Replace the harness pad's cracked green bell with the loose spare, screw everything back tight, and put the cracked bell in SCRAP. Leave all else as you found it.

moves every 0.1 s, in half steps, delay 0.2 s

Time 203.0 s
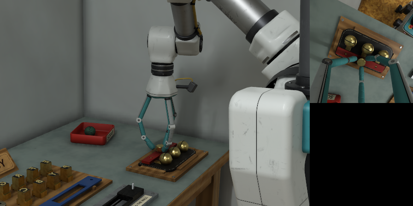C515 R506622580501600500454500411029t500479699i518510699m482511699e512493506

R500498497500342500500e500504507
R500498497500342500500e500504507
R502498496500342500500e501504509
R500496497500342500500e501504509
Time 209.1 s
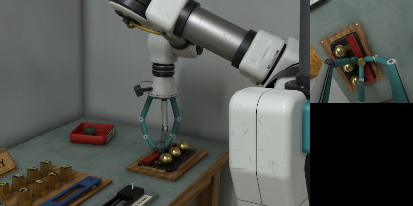C515 R506622580500600499486501599019t500484700i515507699m487508699e493514495

R499492496501358502500t500498500i502500500m499501500e527462520
R500492497500342500500t500497500i502501500m498501500e532458524
R500494497500336500500m498501500e536456526
R499496498500334500500m498501500
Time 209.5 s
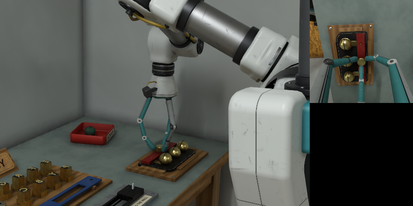C515 R506622580500600500442500581024t500481700i517509700m485509699e495510496

R500496497500334500500e542456532
R499496496500334500500m499501500
R499496496500334500500i500501500e552452537
R499496496500334500500
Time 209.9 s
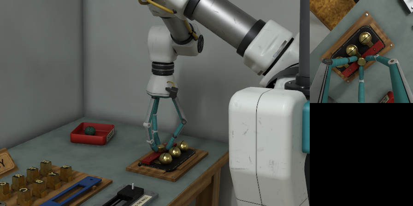C515 R506621580500600499400500507028t500479700i518510700m483510699e501503500

R500496497500334500500m499500500
R500496497500334500500e570454548
R500496497500334500500
R498496497501334502500e559470542
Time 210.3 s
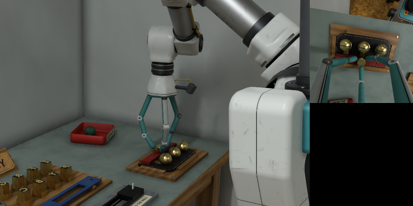C515 R506621580501600500432500427029t500479700i518510700m482511699e509495504

R498496497500334503500e537484528
R499496496500334500500e520494518
R499496496500334500500i501500500e514498517
R500496497500334500500e514498517
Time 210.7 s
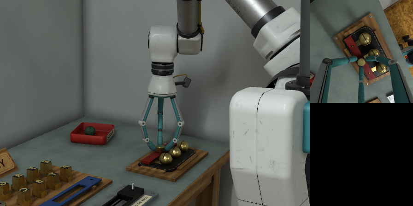C515 R506621580500600500514500401029t500479700i518511699m481510699e519489510

R500496497500334500500e509500513
R500496497500334500500e505502511
R500498497500334500500e513500515
R500498497500334500500e511502516
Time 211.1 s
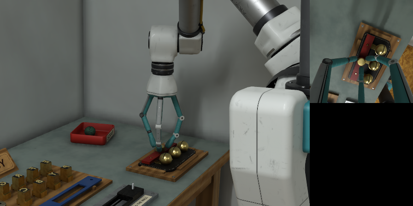C515 R506621580500600500586500449029t500479700i518511699m481510699e521487511

R500500497500334500500e509504516
R500500497500342500500e517502520
R500500497500384500500
R500500497500432500500
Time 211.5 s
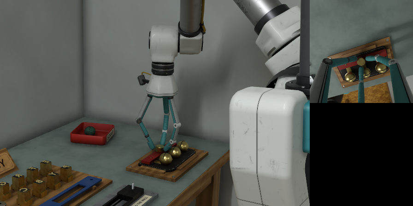C515 R506621580500600500594500535029t500479700i518511699m481510699e523487512

hold
hold
hold
hold
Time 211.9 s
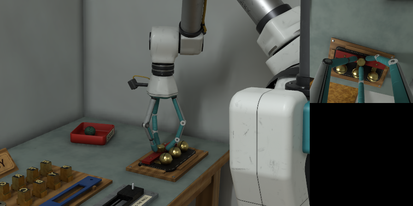C515 R506622580500600500566500576029t500479700i518511699m481510699e525486514

R500496497500502500500t500503500i498499500m502499500
R500496497500508500500t500505500i496498500m504498500
R500496497500526500500t500505500i496498500m504498500
R500498497500552500500t500501500i496498500m504498500
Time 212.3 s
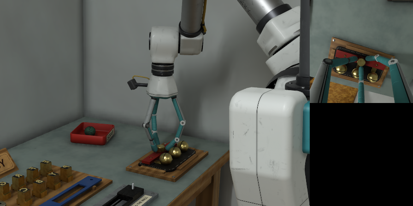C515 R506622580500600500565500576027t500481700i518510699m482510699e525486514

R500498497500590500500i496497500m500501500e450526477
R500498497500622500500t500502499i499499499m501499499
R499498496500642500500t500508497i493497497m507495497
R502498496502652499500t500512496i487495495m513491495
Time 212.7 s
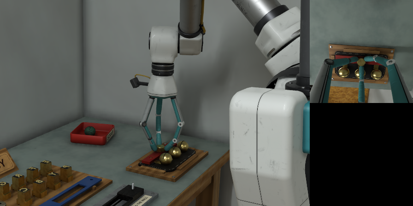C515 R506622580500600500585500553022t500482700i515507700m485510700e522487512

R500496497502656499500t500510497i486494495
R500496497502658499500
R500496497503660500500
R500496497503660500500i486494496m512491496
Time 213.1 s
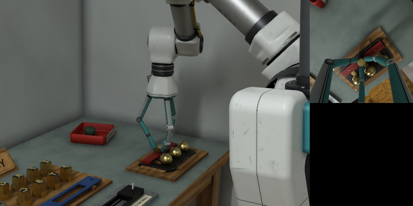C515 R506622580500600500597499475019t500485699i515506699m486510699e511494505

R500496497502660499500i486494495
R499496498500660500500t500510497i485494495m513491495
R499496498500658500500
R499496498500658500500m513490495e468548489
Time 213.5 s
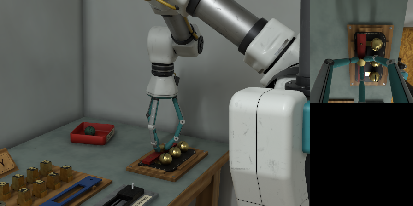C515 R506622580501600500544500410019t500485699i515506699m486510699e501502499

R499496496502658499500i484493494
R500496497502660499500t500511497i483492494m514489495e484528499
R500496497502660499500t500512496m514489494e491518501
R500496497500660500500
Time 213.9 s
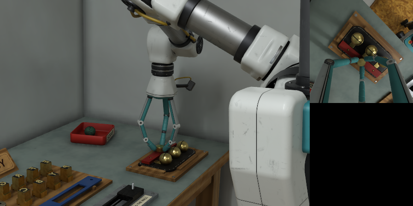C515 R506622580501600500462500407019t500485699i515506699m487510699e495510496

R500496497500660500500i482493493m514489494e501506512
R499496498500660500500e497510507
R500496497500660500500t500513496i481492493m515488494e506496513
R500496497502660499500e500504507
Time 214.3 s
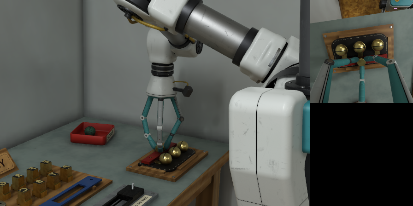C515 R506622580500600499405500468019t500485699i515506699m487510699e494512495

R500496497502660499500e502502510
R500496497502660499500e501502504
R502496499500660500500
R502496499500652500500e490524502
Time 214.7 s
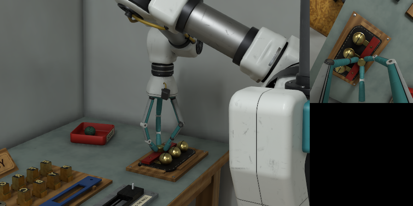C515 R506622580500600499414500551018t500485699i514506699m487510699e494512496

R500496497500612500500
R500496497500566500500
hold
hold
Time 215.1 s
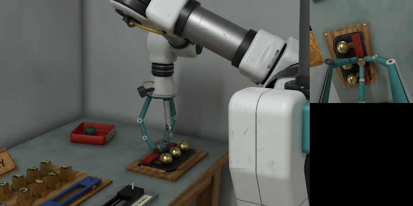C515 R506622580500600499471501596018t500485699i514506699m487510699e493514495

hold
hold
R500496497500488500500t500510497i486494495m511491495
R500496497500470500500t500503499i495498499m504497499e516478516
R500494497500430500500t500499500i501500500m499500500e532454524
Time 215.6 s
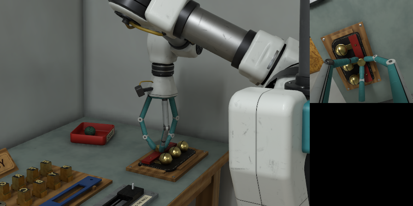C515 R506622580500600499478501598018t500485699i514506699m487510699e492515495

R500492497501390502500t500499500i501500500m499501500
R500492497501360502500t500499500i502500500m499502500e540448528
R500492497500346500500t500498500i502500500m499502500e540452528
R500494497500340500500t500497500i502501500m498501500e543452531
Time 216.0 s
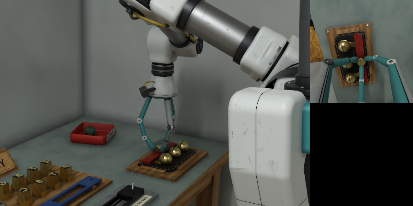C515 R506622580500600499451500587023t500482699i516508700m485510700e496509497

R500496497500338500500
R500496497500336500500i501501500e537466528
R499496496500336500500i500502500m499500500
R499496496500336500500i500502500e546464534
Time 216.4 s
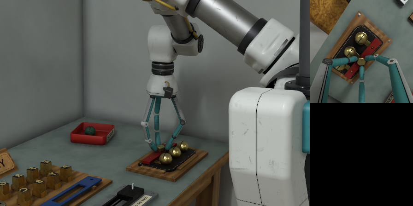C515 R506621580500600499402500522028t500480699i518508700m483511699e502501500

R499496496500336500500
R500496497500336500500m499499500
R499496498500336500500t500499500e543474533
R499496498500336500500e526488523
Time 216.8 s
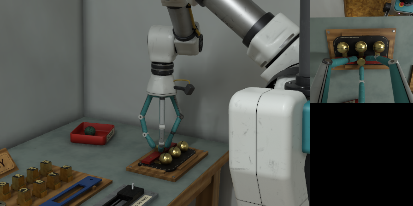C515 R506621580501600500421500439029t500479699i518510700m482511699e509495504

R499498498500338500500e510498515
R499498496500338500500e507500510
R502498496500338500500e500504507
R502498496500336500500e500504507
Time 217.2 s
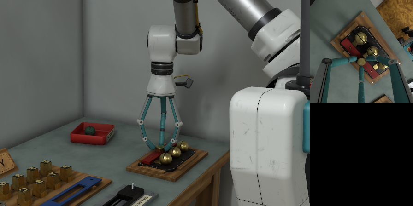C515 R506621580501600500497500400030t500478699i518510700m482510700e515491508

R502498496500336500500e504502509
R500498497500336500500e506502513
R500496497500336500500e509500513
R500498497498336501500e505502511
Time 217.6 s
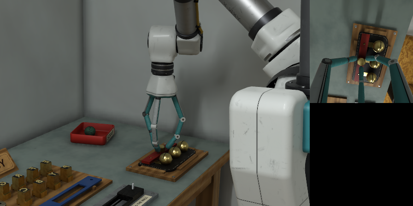C515 R506621580501600500574500433030t500478699i518510700m482510700e515490508

R500500497498336501500e499508508
R500502497498336501500e501508512
R500502497500344500500
R500500497500386500500
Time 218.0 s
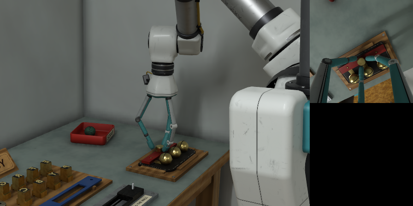C515 R506621580500600500599500515030t500478699i518510700m482510700e516490508

R500498497501432502500m499502500
hold
hold
R500498497500498500500
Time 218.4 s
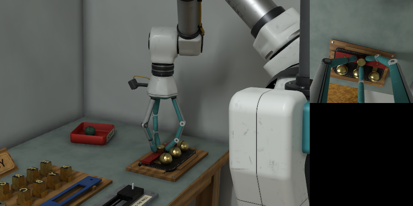C515 R506622580500600500567500574029t500478699i518510700m482510699e519489511

hold
Rt500503500i497498500m502499500
R500496497500502500500t500505500i495497500m504498500
R500496497500508500500m504498500
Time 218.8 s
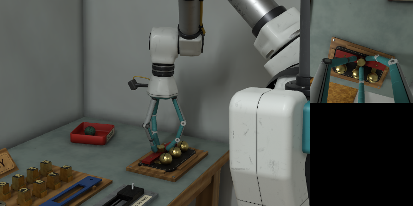C515 R506622580500600500564500577030t500478699i518510700m481511699e520488511

R500496497500526500500t500505500i495497500m504498500
R500498497500552500500t500499500i499500500m504497500e466522487
R500498497500590500500t500503499i496498498m503498499
R500498497500624500500t500508497i489495496m508494497
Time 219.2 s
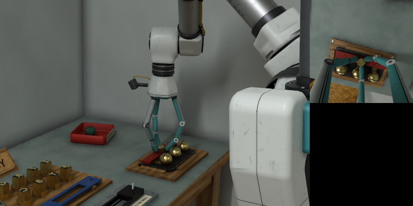C515 R506622580499600500569500572021t500482700i514508700m485510700e519489511

R499496496502646499500t500514496i482491493m514491494
R499496496502656499500t500514495i481491492m516489493
R499496496502660499500i482491493
R500496497500662500500t500512496i482492493
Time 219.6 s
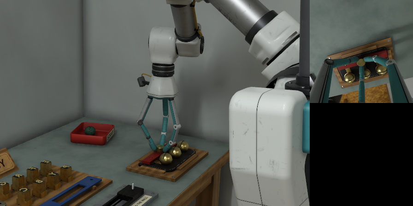C515 R506622580500600500599500516018t500484699i513506699m486509699e511494506

R500496497500664500500m516488493
R500496497500664500500
R500496497502664499500
R500496497502662499500e465550485
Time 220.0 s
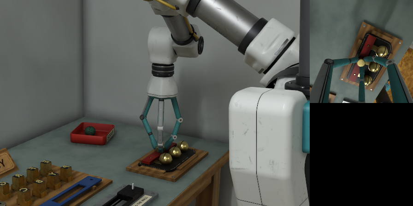C515 R506622580500600500576500435018t500485699i513506699m487510699e502502500

R499496498502662499500i481493493
R499496498502662499500e483532500
R499496498500664500500e491520504
R499496498500664500500e497510507
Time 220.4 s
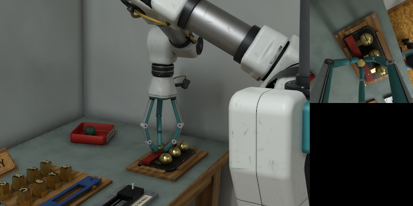C515 R506622580501600500499500400018t500485699i513506699m486510699e495510496

R499496498500664500500e501504509
R500496500502662499500e497510507
R500494500502662499500i481494493e503500508
R500494500502664499500e499506506
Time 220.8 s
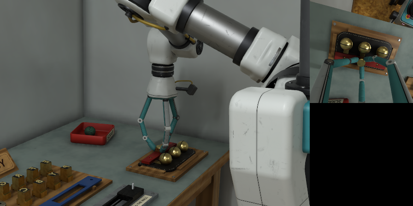C515 R506623580500600499423500437018t500485699i513507699m487509699e494512496

R500496500502664499500e504498509
R502494499500664500500e500504507
R502494499500664500500e502502510
R502496499500664500500e501504509
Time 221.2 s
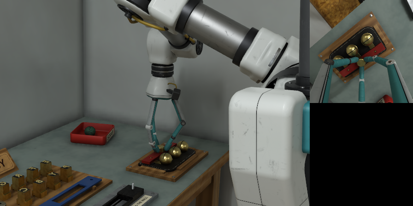C515 R506623580500600499402500519018t500485699i513507699m487509699e494512496

R502496499502664499500e496512505
R502496499502654499500
R502496499502614499500
R502496499500568500500
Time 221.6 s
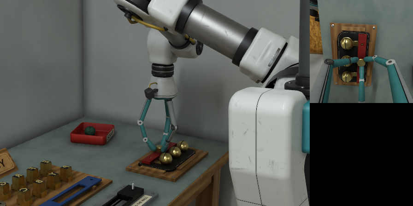C515 R506623580500600499451500587018t500485699i513507699m487509699e494512496

hold
Ri480495493
hold
hold
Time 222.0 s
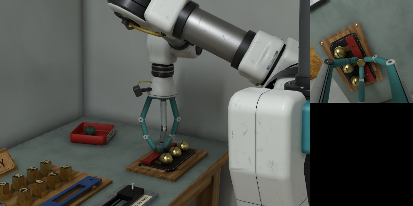C515 R506623580500600500489500599018t500484699i513507699m486509699e492515495

R503496498500488500500t500509497i486496495m512492495
R503496498500470500500t500503499i495498499m504497499
R503494498500428500500t500499500i501500500m500501500e514480512
R503492498500386500500t500499500i501500500m499501500
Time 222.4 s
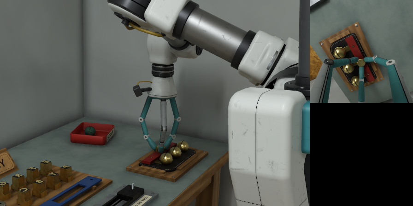C515 R506623580500600499487500599018t500484699i512508699m486508699e492515495

R503492498500354500500t500499500i502501500m499501500
R500492497500340500500t500499500m498502500e530458523
R500494497500336500500t500498500i502500500m498502500e534454525
R499494496500334500500i501500499
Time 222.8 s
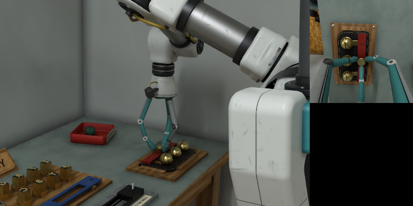C515 R506622580500600499435500576024t500482699i515510700m484509699e494511496

R499496496500332500500
R499496496500332500500e545454532
R500498497500332500500i502501500
R500496497500334500500
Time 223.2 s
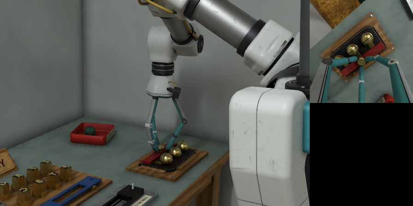C515 R506622580500600500400500497027t500480699i517510699m482511699e500504499

R500496497500334500500t500499500e563452544
R500496497500334500500m499500500
R500496497498334501500
R500496497498332501500
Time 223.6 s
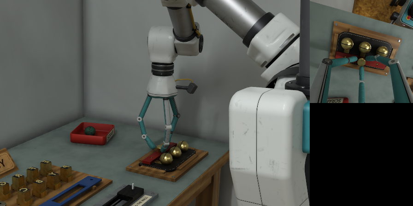C515 R506622580501600500440500420029t500479699i518511699m482511699e508496504

R499496498500332503500e570468551
R500496497501332502500e550480536
R500496497501334502500i502500501e533490526
R499496496500334500500e517498517
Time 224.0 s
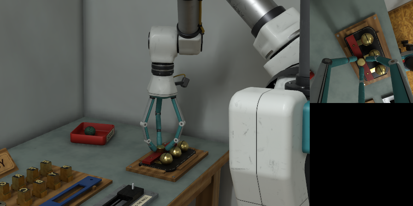C515 R506622580500600500525500403029t500479699i517511699m482511699e519489511

R499496496500334500500e509502513
R500498497500334500500e509502513
R500498497500334500500e514500517
R500500497500334500500e513502518
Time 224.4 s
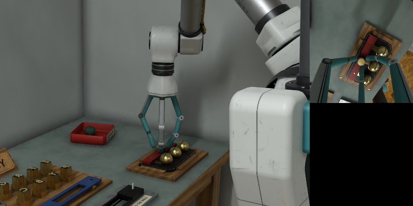C515 R506622580500600500591500459030t500479699i519511700m482511699e524487513

R500500497500332500500e509504516
R500502497500340500500e518502522
R500500497500382500500
hold
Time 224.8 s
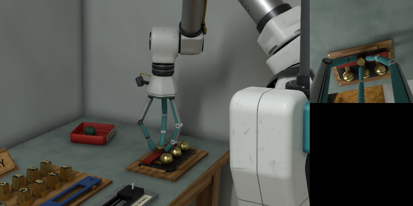C515 R506622580500600500589500545029t500479699i519511700m482509699e525486514

R503498498
R500498497500490500500
hold
hold
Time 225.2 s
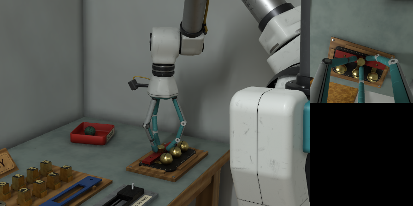C515 R506622580500600500565500576030t500479699i519511700m482511699e528485516

R502498496500502500500t500502500i497499500m502499500
R502496496500508500500t500504500i495497500m504497500
R502496496501528502500t500504500
R500496497501552502500t500504500i495497500m504497500e469514487
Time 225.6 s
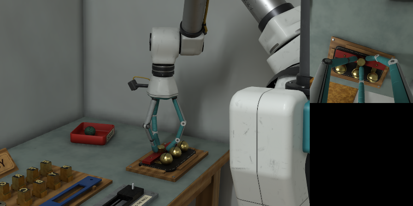C515 R506622580500600500564500577027t500480699i517510700m483510699e528486516

R500498497500588500500t500499500i499500499m504498500
R500498497500620500500t500499500m500499500
R499498498500642500500t500506498i492496497m505496498
R498498497500652500500t500512497i487492496m510492496
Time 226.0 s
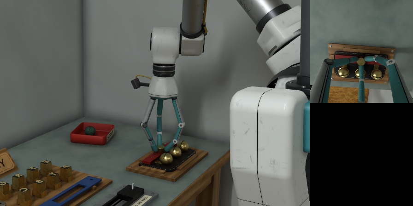C515 R506622580500600500584500554022t500481700i515508700m487509700e525486514

R500496497502656499500t500513496i485492495m513491495
R500496497502658499500t500511497i487494496m511492496
R500496497502658499500
R500496497502658499500m512491495
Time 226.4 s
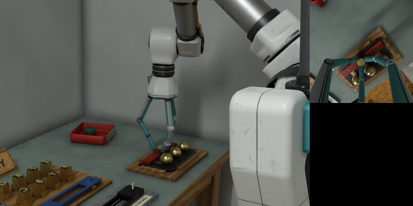C515 R506622580500600500597500476019t500483699i513507699m487508699e513492507

R500496497502658499500i486494495
R500496497502658499500
R500496497502658499500t500511497i486493495m513490494
R500496497500658500500e465550488
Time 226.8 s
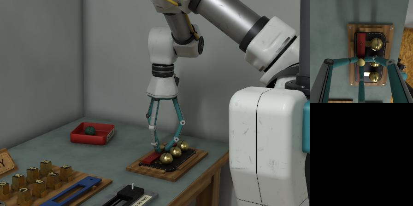C515 R506622580501600500546500411019t500483699i513507699m487508700e503500501

R500496497500658500500m514489494
R502496499500658500500t500511496i485492494
R502496499502658499500m515488493e478540496
R502496499502658499500t500512496i483491494m516487493e491518501
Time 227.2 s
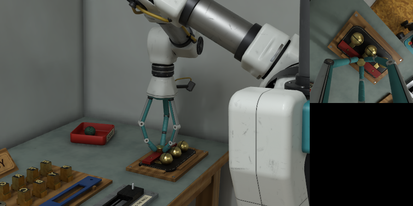C515 R506623580500600499464500407019t500484699i513508699m486509699e497508497

R502496499502658499500t500512496i482491493m517487492
R502496499500658500500e504498509
R502496499500658500500e499506506
R502496499500658500500e501504509
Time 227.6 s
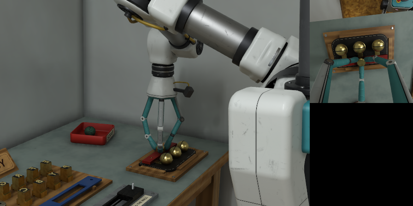C515 R506623580500600499406500465018t500484699i513508699m487509699e494512496

R502496499502658499500e501502504
R502496499502658499500m515486493e498508504
R503496498500658500500e506494508
R503496498500650500500e500504507
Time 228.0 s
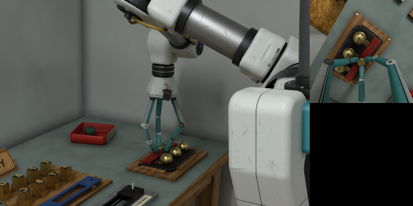C515 R506623580500600499412500547018t500484699i513507699m487509699e494513496

R503496498500612500500
hold
hold
Ri481492493
